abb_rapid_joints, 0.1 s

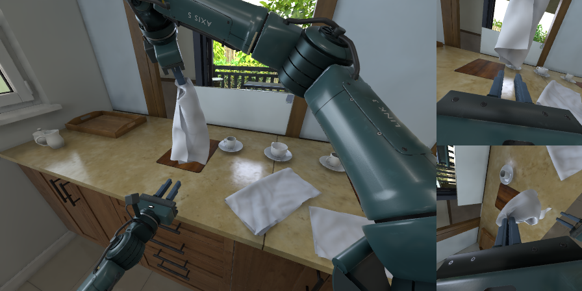R joints 119 16 -87 67 -106 106 143, 591 -148 453, 51 -34 -79, -82 8 -56, 3. L joints 27 16 -53 97 -28 -13 -122, 537 -74 141, 74 -67 6, -67 -74 1, 23. Torso joints 480. Head -25 31. Camera 111 -38 531, 78 -36 -52, -42 -91 0
T_ROB_R: MoveAbsJ [119.5,16.4,-87.1,67.1,-106.5,105.7,143.4], vmax, fine, tool0;
T_ROB_R: g_MoveTo 2.8;
T_ROB_L: MoveAbsJ [27.0,16.0,-52.5,96.8,-27.5,-12.9,-122.3], vmax, fine, tool0;
T_ROB_L: g_MoveTo 23.1;
Set_torso [479.5];
Set_head [-25.0,31.0];

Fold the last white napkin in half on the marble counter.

T_ROB_R: g_MoveTo 2.1;
T_ROB_L: MoveAbsJ [38.9,20.8,-58.9,87.0,-19.0,0.6,-117.5], vmax, fine, tool0;
